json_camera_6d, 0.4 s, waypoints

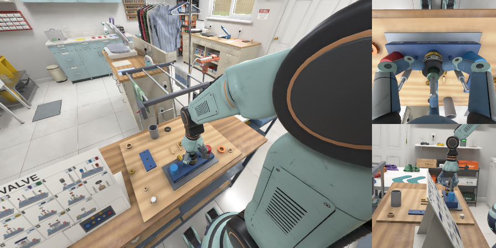R 27 151 593, 0 72 69, -100 3 -3, 38, tips 0 -29 132, 23 13 132, -23 13 131. Base. Camera 634, 0 -72 -69
{"arm": {"position": [0.027, 0.151, 0.593], "rotation": [0.045, 0.694, -0.719, -0.999, 0.030, -0.033], "gripper": 0.038, "thumb": [0.000, -0.029, 0.132], "index": [0.023, 0.013, 0.132], "middle": [-0.023, 0.013, 0.131]}, "base": [0.000, 0.000, 0.000]}

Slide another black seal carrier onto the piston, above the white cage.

{"arm": {"position": [0.027, 0.151, 0.593], "rotation": [0.045, 0.694, -0.719, -0.999, 0.031, -0.032], "gripper": 0.050, "thumb": [0.000, -0.035, 0.135], "index": [0.029, 0.016, 0.135], "middle": [-0.029, 0.016, 0.135]}, "base": [0.000, 0.000, 0.000]}
